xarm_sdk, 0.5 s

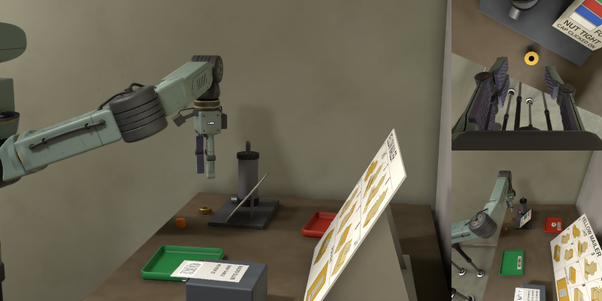R 579 377 932, 1 0 -100, 54 -84 0, 50. Base. Camera 1170 -1225 1313, -32 93 -19, 95 32 0
arm.set_servo_cartesian([579.3, 377.3, 932.2, 180.0, -0.4, 32.9])
arm.set_gripper_position(355)
base.move(0.0, 0.0, 0.0)

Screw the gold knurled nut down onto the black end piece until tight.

arm.set_servo_cartesian([547.0, 354.8, 897.1, 180.1, 0.0, 33.5])
